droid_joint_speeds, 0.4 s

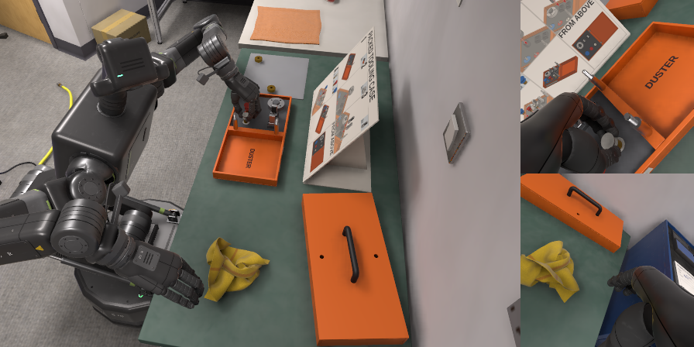R joints 61 127 -17 122 119 -63 18, 389 -404 149, 0 0 -100, 100 0 0, 96, tips 15 -12 123, 21 106 124, 4 106 125, -13 107 122, -28 104 102. L joints 107 70 -57 142 83 -89 56, 419 213 46, 0 0 -100, -97 26 0, 11, tips 16 -33 124, 24 -58 125, 7 -60 125, -10 -43 56, -22 -42 51. Torso joints 82. Base. Camera 614 -693 862, -10 64 -77, 99 16 0

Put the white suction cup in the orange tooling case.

[0.00, 0.00, 0.00, 0.00, 0.00, 0.00, 0.00, 0.00, 0.000, 0.000, 0.000, 0.000, 0.000, 0.000, 0.000, 0.000, 0.000, 0.000, 0.000, 0.000, 0.000, 0.000, 0.000, 0.00, 0.00, 0.00, 0.00, 0.00, 0.00, 0.00, 0.87, -0.004, 0.041, 0.013, 0.004, -0.023, 0.006, 0.001, -0.021, 0.007, 0.000, 0.000, 0.000, 0.000, 0.000, 0.000, 0.000, 0.000, 0.000, 0.000]
